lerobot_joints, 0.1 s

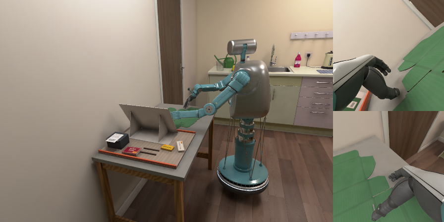R joints 48 26 -52 89 25 -73 122, 591 -120 45, 27 62 -74, 49 -75 -45, 96, tips 15 -12 123, 21 106 124, 4 106 125. L joints 45 14 -15 45 87 -21 -72, 722 229 34, 55 -21 -81, -76 28 -59, 53, tips 16 -13 124, 21 -81 125, 4 -81 125. Torso joints 282. Base. Camera 30 1753 771, 36 -86 -37, -93 -36 -6
{"right_j1.pos": 48.1, "right_j2.pos": 25.7, "right_j3.pos": -52.3, "right_j4.pos": 89.4, "right_j5.pos": 25.3, "right_j6.pos": -73.5, "right_j7.pos": 122.2, "right_grip.pos": 100, "right_thumb_x.pos": 15.0, "right_thumb_y.pos": -12.0, "right_thumb_z.pos": 123.1, "right_index_x.pos": 21.2, "right_index_y.pos": 105.6, "right_index_z.pos": 124.3, "right_middle_x.pos": 4.2, "right_middle_y.pos": 106.1, "right_middle_z.pos": 125.3, "left_j1.pos": 45.3, "left_j2.pos": 13.8, "left_j3.pos": -14.8, "left_j4.pos": 45.4, "left_j5.pos": 87.2, "left_j6.pos": -20.8, "left_j7.pos": -71.7, "left_grip.pos": 55, "left_thumb_x.pos": 15.6, "left_thumb_y.pos": -13.4, "left_thumb_z.pos": 124.0, "left_index_x.pos": 21.0, "left_index_y.pos": -81.3, "left_index_z.pos": 125.3, "left_middle_x.pos": 4.2, "left_middle_y.pos": -80.9, "left_middle_z.pos": 125.1, "t1.pos": 282.5, "forward.pos": 0.0, "left.pos": 0.0, "turn_left.pos": 0.0}

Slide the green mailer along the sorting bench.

{"right_j1.pos": 47.9, "right_j2.pos": 25.5, "right_j3.pos": -52.3, "right_j4.pos": 88.7, "right_j5.pos": 25.2, "right_j6.pos": -73.0, "right_j7.pos": 122.1, "right_grip.pos": 100, "right_thumb_x.pos": 15.0, "right_thumb_y.pos": -12.0, "right_thumb_z.pos": 123.1, "right_index_x.pos": 21.2, "right_index_y.pos": 105.6, "right_index_z.pos": 124.3, "right_middle_x.pos": 4.0, "right_middle_y.pos": 106.3, "right_middle_z.pos": 125.3, "left_j1.pos": 45.7, "left_j2.pos": 13.1, "left_j3.pos": -13.8, "left_j4.pos": 43.7, "left_j5.pos": 88.8, "left_j6.pos": -21.1, "left_j7.pos": -74.7, "left_grip.pos": 56, "left_thumb_x.pos": 15.5, "left_thumb_y.pos": -12.0, "left_thumb_z.pos": 124.2, "left_index_x.pos": 21.0, "left_index_y.pos": -81.2, "left_index_z.pos": 125.1, "left_middle_x.pos": 4.2, "left_middle_y.pos": -80.8, "left_middle_z.pos": 125.1, "t1.pos": 282.2, "forward.pos": 0.0, "left.pos": 0.2, "turn_left.pos": 0.0}
